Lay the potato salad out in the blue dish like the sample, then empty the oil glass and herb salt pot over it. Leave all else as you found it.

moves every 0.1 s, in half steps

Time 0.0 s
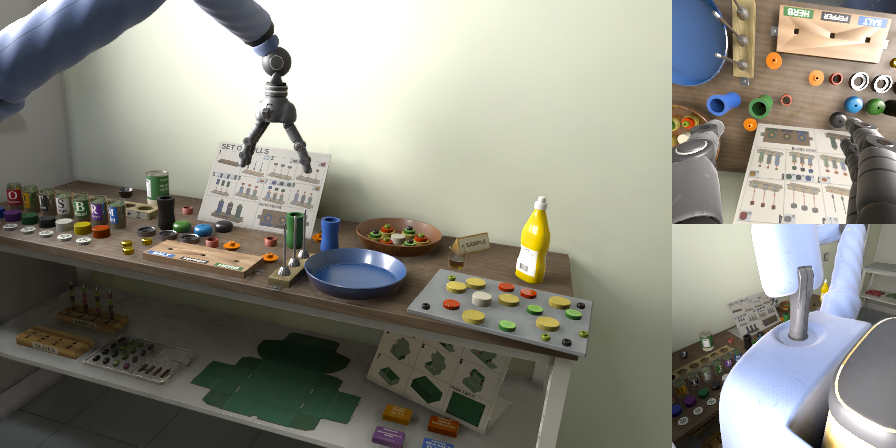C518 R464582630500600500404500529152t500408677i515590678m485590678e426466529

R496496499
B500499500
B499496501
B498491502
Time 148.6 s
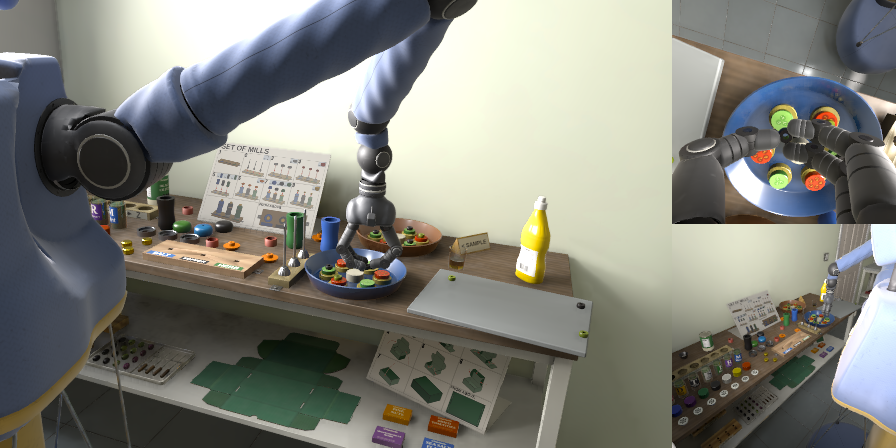C518 R525626558500600500401500512005t500484658i515513660m485510659e536475471

R502534494
R501524498
R499512497t500501500e505512510
R498504499i500499500
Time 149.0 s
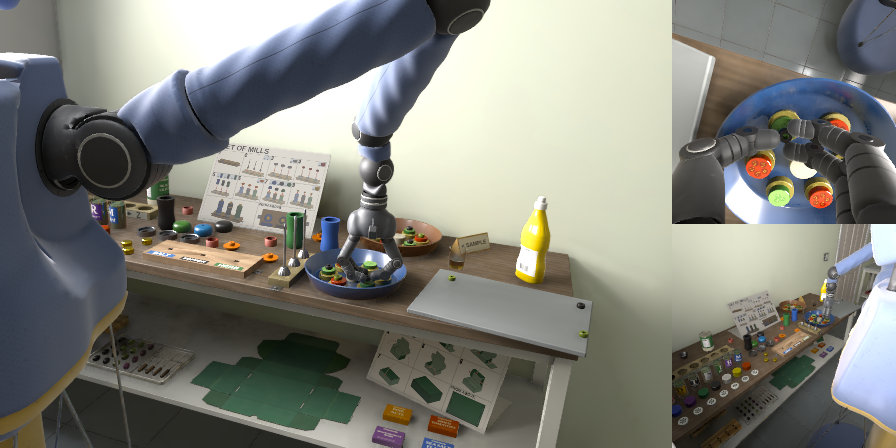C518 R526633558500600500401500511005t500484658i515513660m485510659e538479472

R499500497t500499500i500501500m500501500
Rt500497500i500502500m500503500
Rt500496500i500504500m500504500
Rt500495500i500505500m500505500
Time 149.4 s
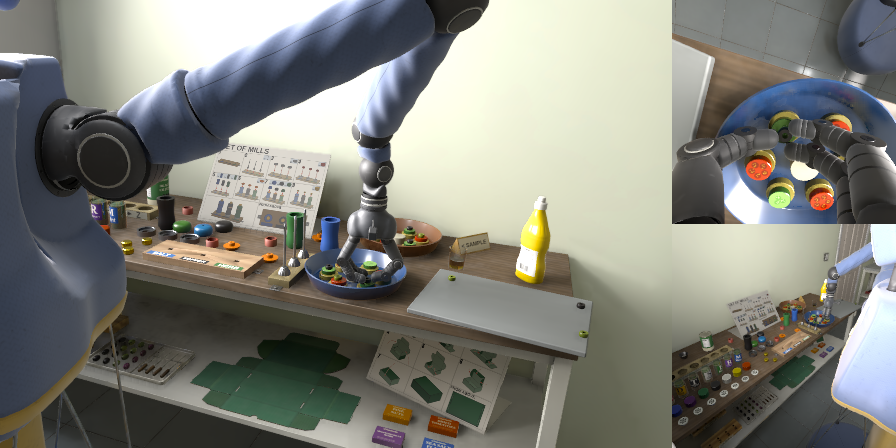C518 R526633558500600500401500511010t500481658i515515660m485512659e538479473

Rt500498500m500507501
R496498499
R496496499
R498484499
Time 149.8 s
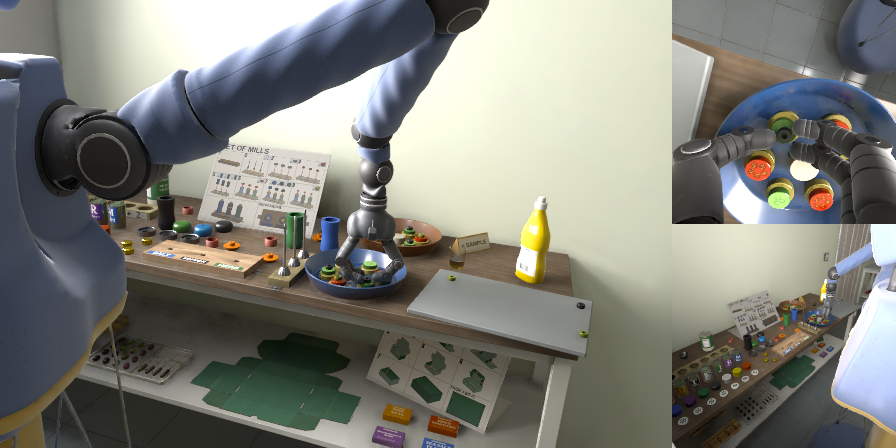C518 R526633558500600500401500511017t500479658i515519660m485518660e538479473

R501468498m500501500
R505448497
R516438497t500499501i500502500m500502500
R548448494
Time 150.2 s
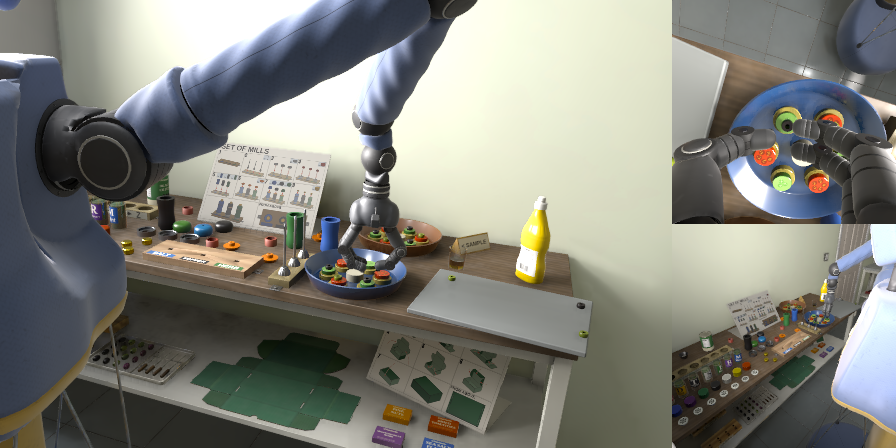C518 R527624557500600500401500511018t500479658i515519660m485519660e535472469

R583470491t500499500
R604486489e496494492
R609494488
R609496486
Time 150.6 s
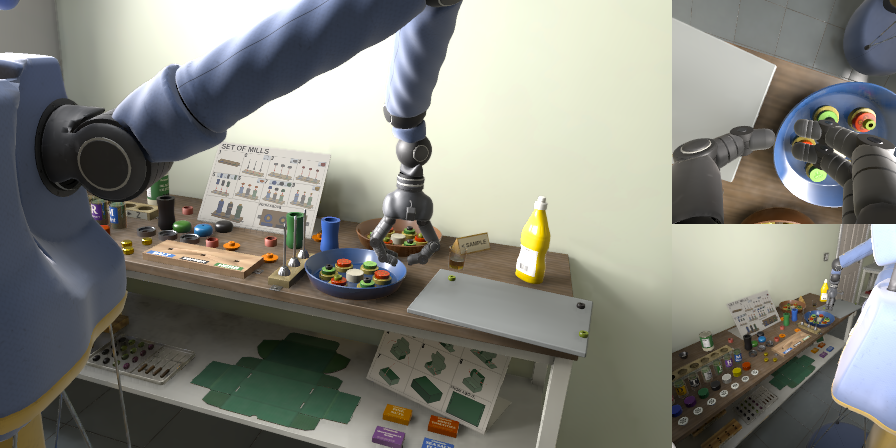C518 R548620555499600500401499511020t500478659i515521660m485521660e533470466

R609496486
R609496486
R607496488e511514518
R609496486e512516523
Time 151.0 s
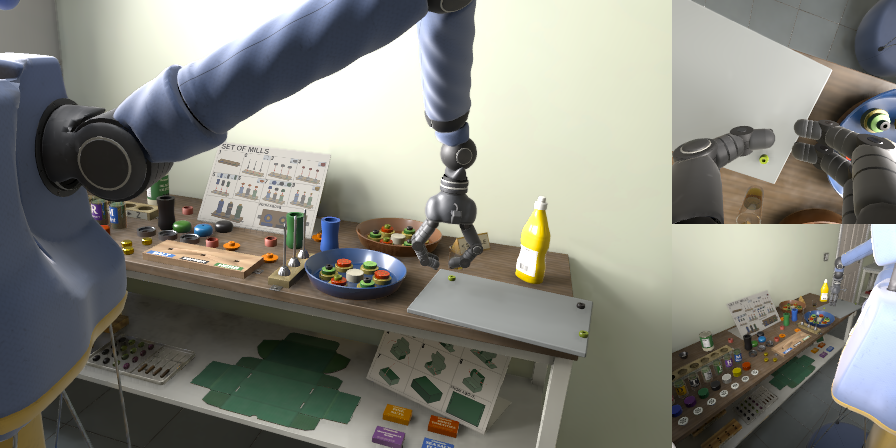C518 R571620553499600500401499511020t500478659i515521661m485521660e534472467

R609496486e515522526
R609498486e517528526
R609498486501502496500e519530531
R609496486
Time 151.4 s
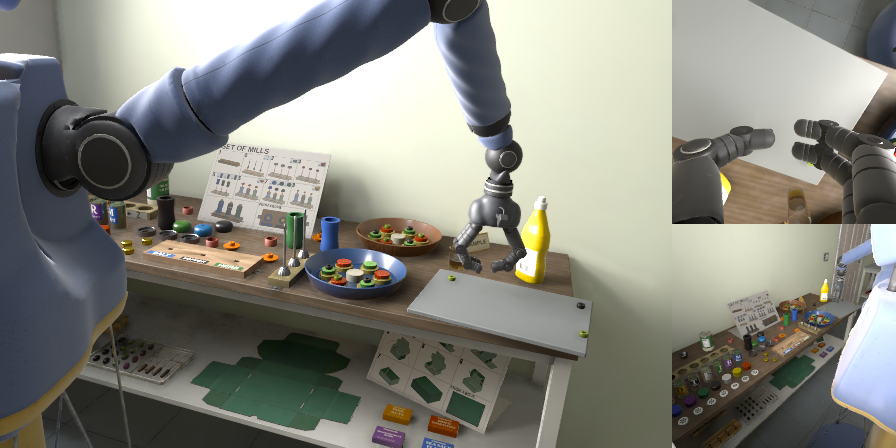C518 R595620550499600500401499512020t500478659i515521661m485521660e537476472

R607496486
R609498488
R609498488
R607498488
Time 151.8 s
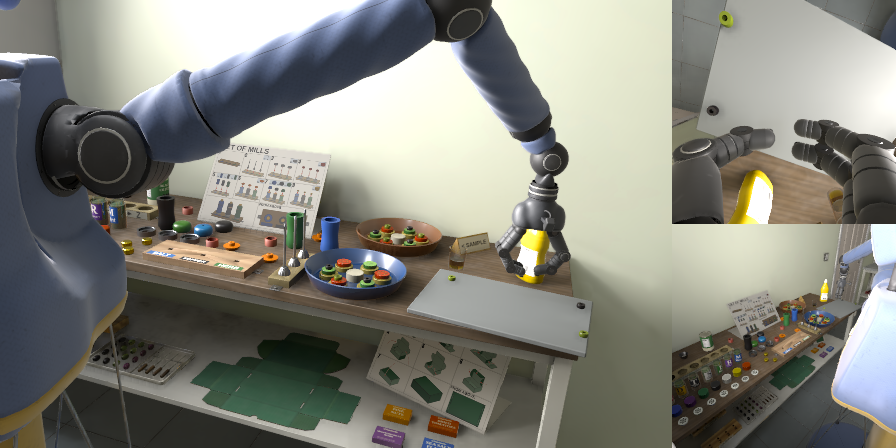C518 R619620547499600500401499512020t500478659i515521661m485521660e541483481

R603500487
R594506488
R583512489e529580547
R566520491e528582536
